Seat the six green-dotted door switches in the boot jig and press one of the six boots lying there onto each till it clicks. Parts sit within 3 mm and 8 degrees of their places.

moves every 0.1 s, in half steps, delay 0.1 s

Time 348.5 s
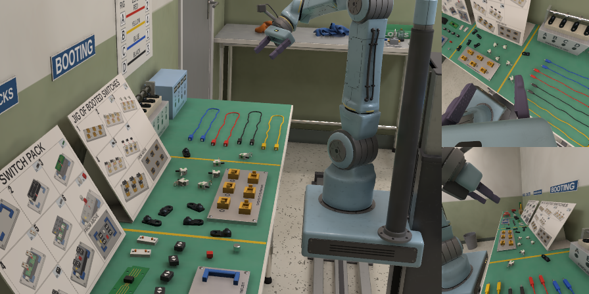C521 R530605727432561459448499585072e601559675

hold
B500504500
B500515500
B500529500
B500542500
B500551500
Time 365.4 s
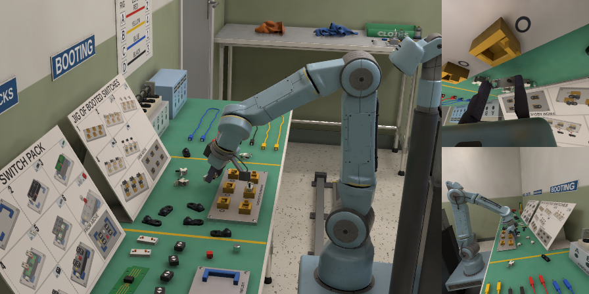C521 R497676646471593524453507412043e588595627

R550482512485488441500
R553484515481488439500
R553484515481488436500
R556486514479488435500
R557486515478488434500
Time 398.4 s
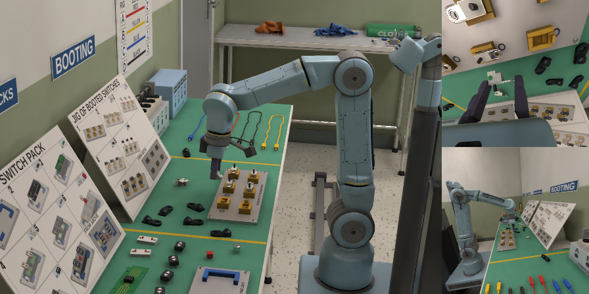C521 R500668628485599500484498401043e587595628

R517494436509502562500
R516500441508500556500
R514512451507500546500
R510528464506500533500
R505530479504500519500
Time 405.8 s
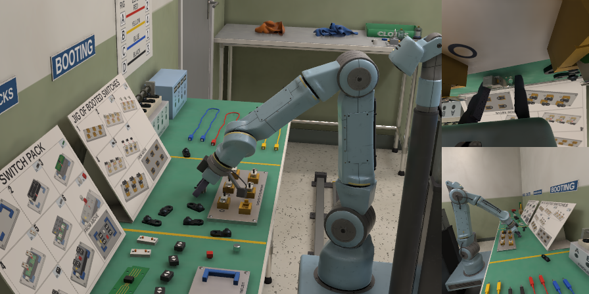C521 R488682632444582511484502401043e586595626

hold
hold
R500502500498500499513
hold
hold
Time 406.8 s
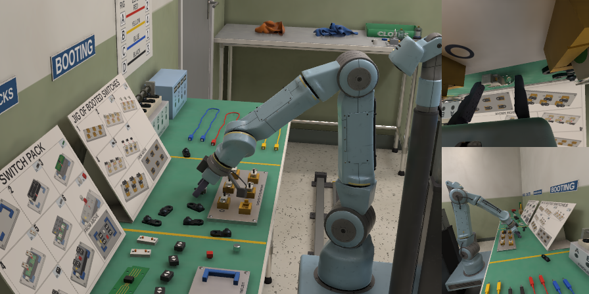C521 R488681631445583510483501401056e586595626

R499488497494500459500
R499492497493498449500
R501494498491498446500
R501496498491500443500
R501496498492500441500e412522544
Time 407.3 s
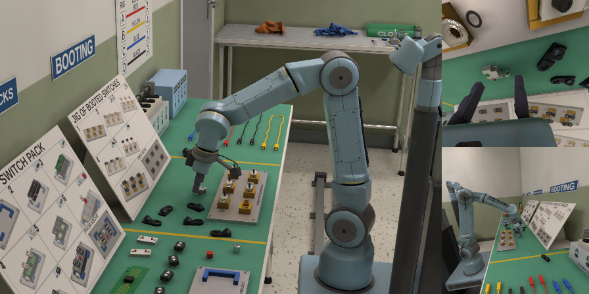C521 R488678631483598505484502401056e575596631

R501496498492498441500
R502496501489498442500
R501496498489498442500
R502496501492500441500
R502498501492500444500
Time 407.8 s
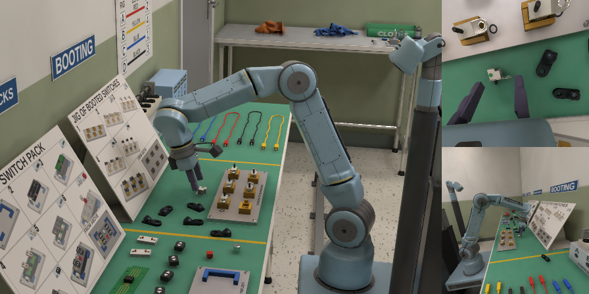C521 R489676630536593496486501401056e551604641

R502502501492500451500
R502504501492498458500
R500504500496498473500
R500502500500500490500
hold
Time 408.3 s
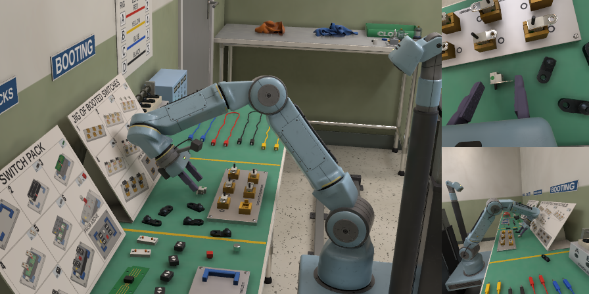C521 R489677630566574491487500401056e534615645

hold
R499512504500502500500
R500522507500504500500
R500524507500504500500
R501520506500504500500
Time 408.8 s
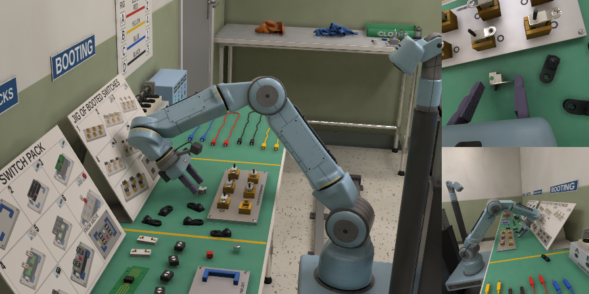C521 R489680631566574490485500401056e533616646

R501514503
R500508500
hold
hold
R500500500500500500460
R500500500500500500460
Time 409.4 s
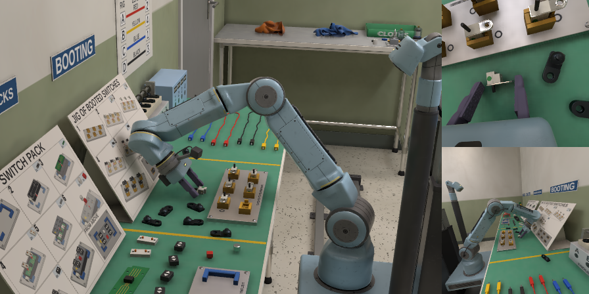C521 R489682632566574489483500401056e532616646

R500500500500500500460
R500500500500500500460
R500500500500500500490
R500500500500500500490
R500500500500500500490
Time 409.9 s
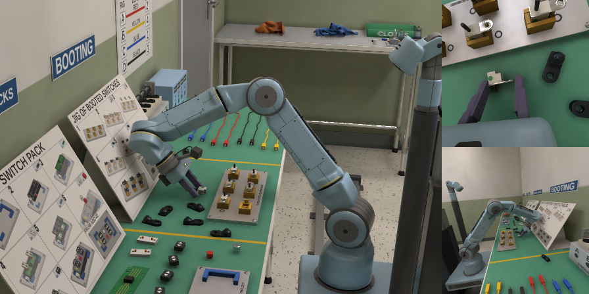C521 R489682632566574489483500401043e532616646

hold
hold
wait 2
R502476497508510498500
R507456493521524498500
R512458489535538495500
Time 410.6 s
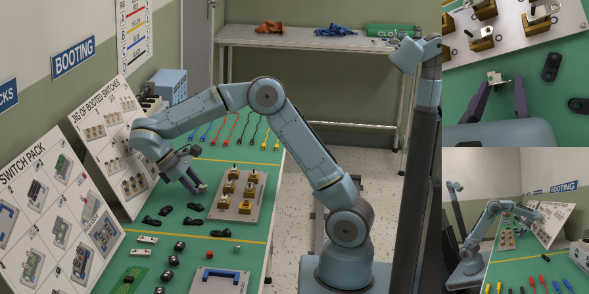C521 R489679631566574489478505403043e533616646

R515470486546550490500
R517480485551554489500
R519486486550556491500
R520492489550556491500
R521494490552556492500
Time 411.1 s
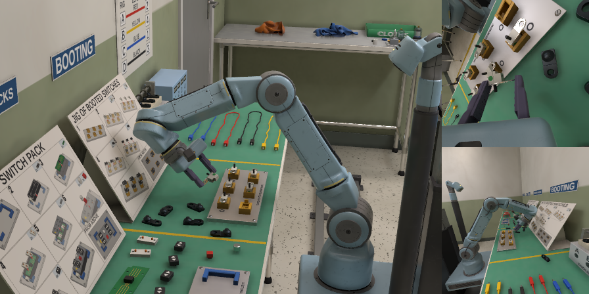C521 R494672627567574489439546435043e538611638

R523494491552556492500
R525492493552556492500
R525492493553556490500
R527492492553556490500
R528492495552556492500
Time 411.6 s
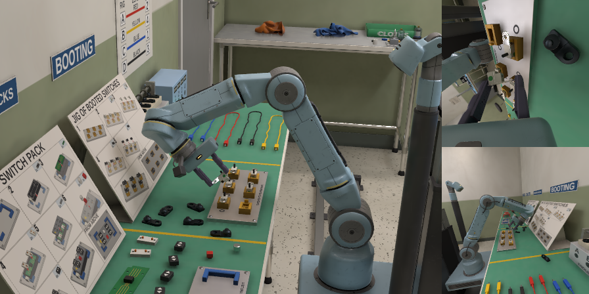C521 R500670625568573490427568502043e544607632

R531490494552556492500
R535488492553556490500
R536486490554556491500
R534486489553554493500
R534488489552554492500
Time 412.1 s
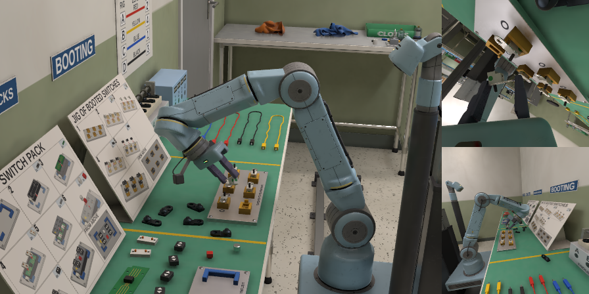C521 R509667623569572491452555569043e551603627

R536490486553554490500
R537492484554554491500
R536498483553552493500
R533508484548550494500
R526524486538540494500
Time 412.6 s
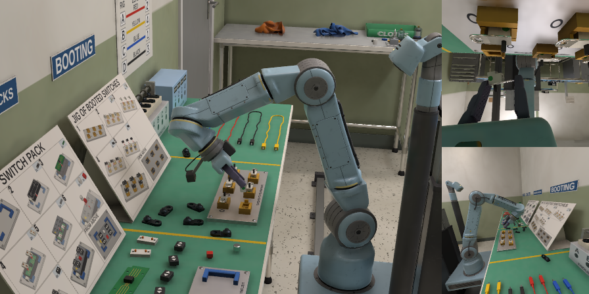C521 R519666619570571492499512599043e560600623

R517532490524526497500
R509524494513514499500
hold
hold
hold
R498502499
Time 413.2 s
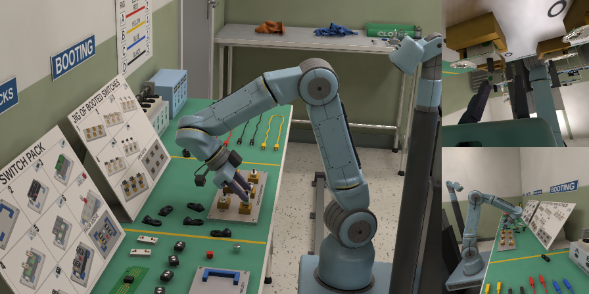C521 R523671617570571492516496599043e562600622

R497506498
R497508498503500499500
R497508501
R500510500500502500500
R500510500
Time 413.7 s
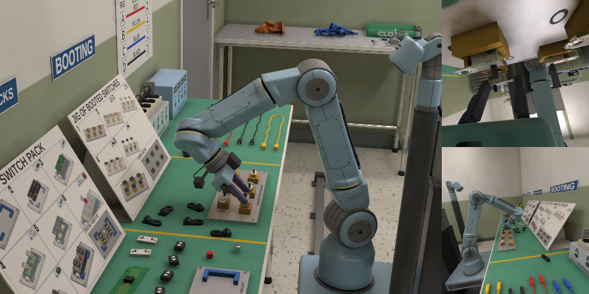C521 R522672616570571492516495599043e561600622

R500508500
R500508500
R500510500
R500510500
R500506500
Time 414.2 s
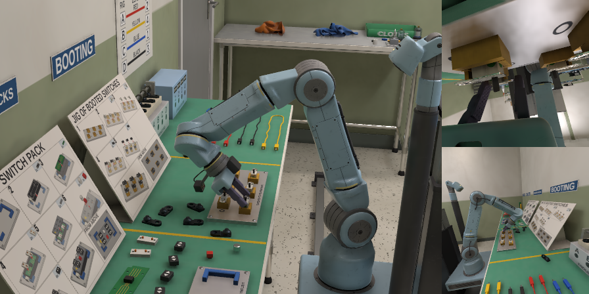C521 R522675616570571492517495598043e559600621

hold
R500502500
hold
hold
R500500500500500500500
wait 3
R500500500500500500513
hold
hold
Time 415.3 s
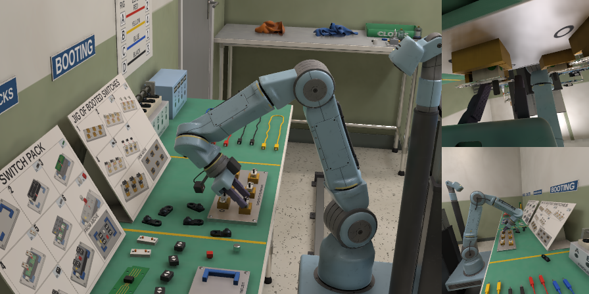C521 R522675616570571491517496599044e559601621

hold
R501496503
R501488506
R495474507498498503500
R483460500490494510500
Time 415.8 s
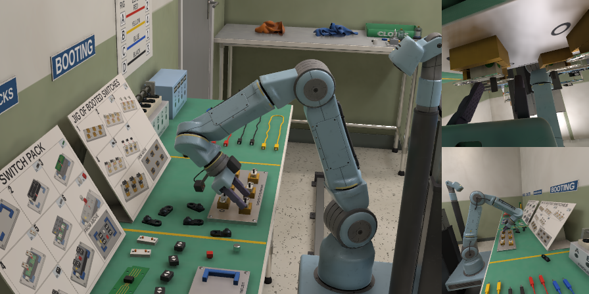C521 R522674617570571491517496599056e560600622

R465456491476488520500
R442470482463482533500
R427486476456476543507
R420498475454474549500
R420502472455472552500
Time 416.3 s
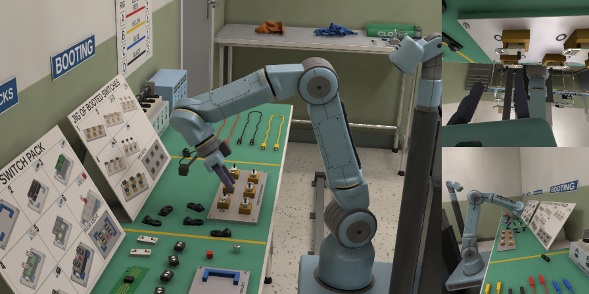C521 R510666614554582480501523597059e562600623

R418506471458472554500
R418506471463472554500
R417506472466472557500
R417506472469472559500
R418504471471472560500
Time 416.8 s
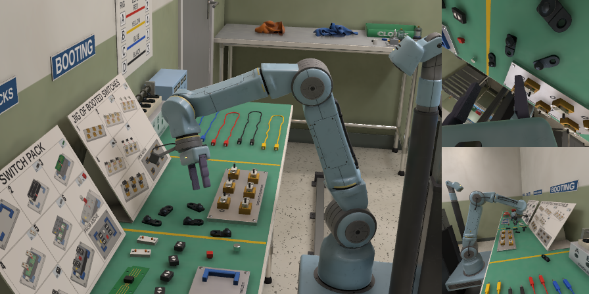C521 R488667607519588457457546578063e558601625

R418504471473472564500
R420506472477474565500
R423510471480476564500
R426518473483480564500
R439530480487484554500
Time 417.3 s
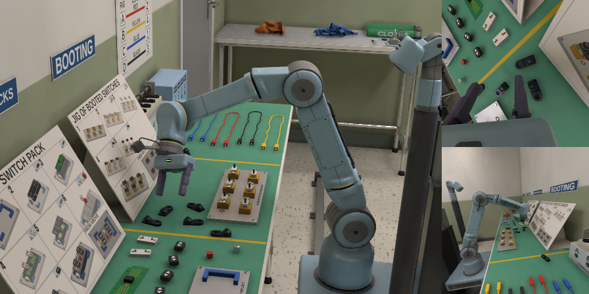C521 R466668599483577438418524552063e553603627

R459540486493490539500
R477542491497494522500
R492524497499498509500
hold
hold
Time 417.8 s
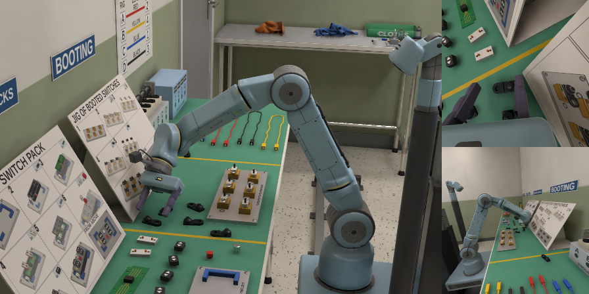C521 R456676595468565431409500543063e546606629

R500502500
hold
hold
R502508501
R503520502
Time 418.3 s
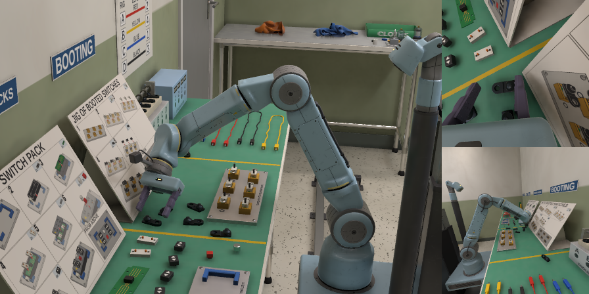C521 R456676595467565431410500543063e546606629

R503524502
R503522502
R502516501
hold
R500504500
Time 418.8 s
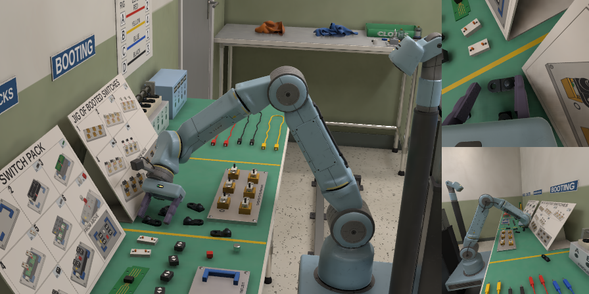C521 R457682596467565431410500543063e545607629

R500502500500502500460
R500500500500502500460
R500498500500500500460
R499500502500500500460
R500500500500500500490
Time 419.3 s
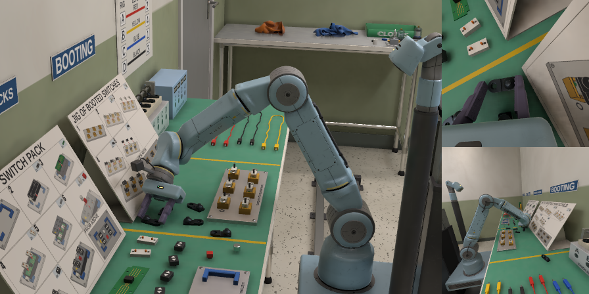C521 R457682596467565431410500543049e545607629

R500500500500500500490
R500500500500500500490
hold
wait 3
R509476504504492501500
R520452509512484501500
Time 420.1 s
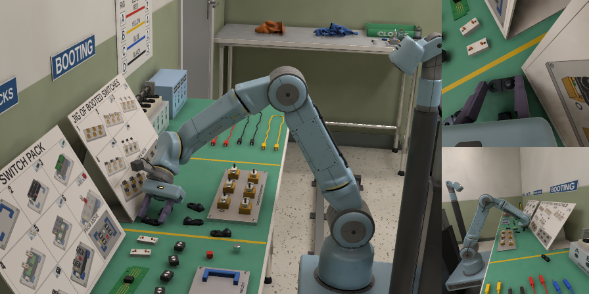C521 R457682596467565431410500543048e545607629

R543442522522466503500
R561450532532450503500
R573460538533440501500
R577470536533434498500
R579478537527432496500
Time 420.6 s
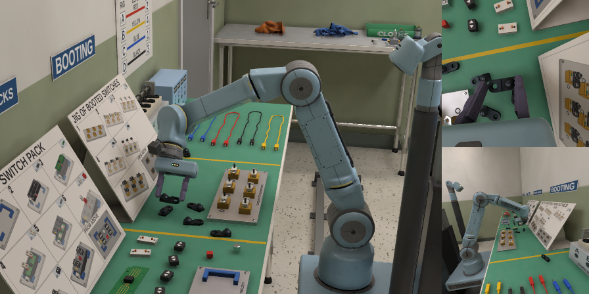C521 R470669602489578439401492508048e554602630

R582484537520430492500
R585486539514428490500
R586486537509428487500
R588488538502428482500
R588490541496428481500
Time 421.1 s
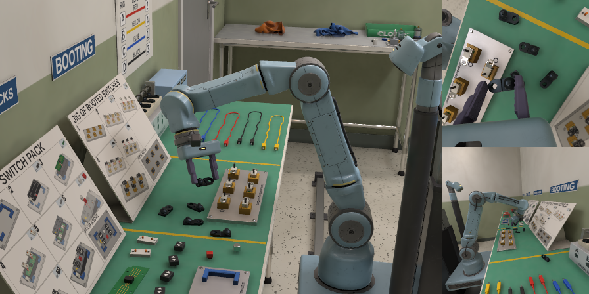C521 R492664613528587459416501446048e558601631

R592490543491430477500
R592492543486432474500
R587504543482436470500
R579514540480444472500
R559528531484460477500
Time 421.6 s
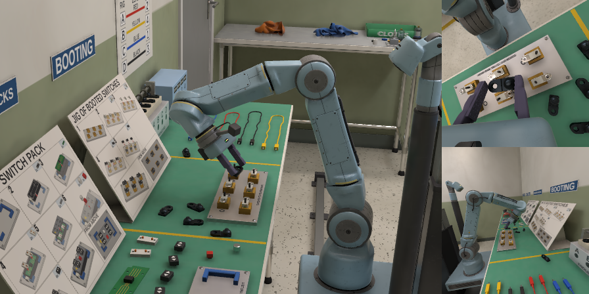C521 R516662624564574480465506407048e562600634

R536536518490476486500
R516528509495488494500
hold
hold
hold
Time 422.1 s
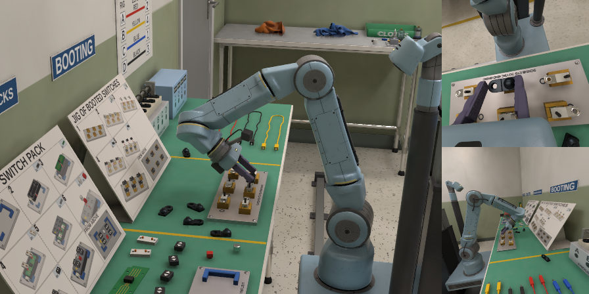C521 R525668629575565489485500401048e561600635

hold
R500504500
R497510501
R497512501
R498510499499502497500
R500510500
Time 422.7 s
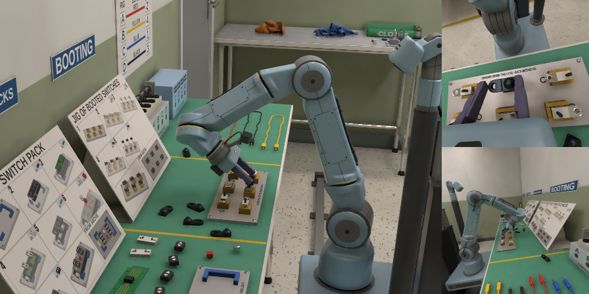C521 R525670629576565489485500401048e560600635

R500512500500500500500
R500512500
R500510500
R500510500
R500510500
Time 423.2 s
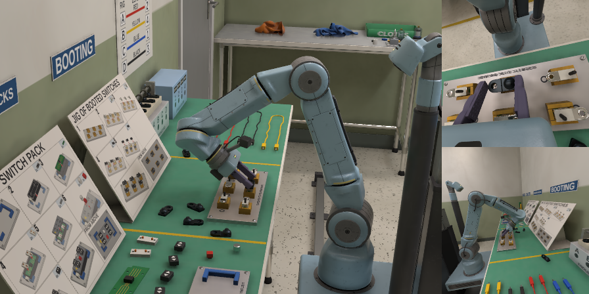C521 R525673629576564489485500401048e558601635

R500508500
hold
hold
R500500500500500500500
hold
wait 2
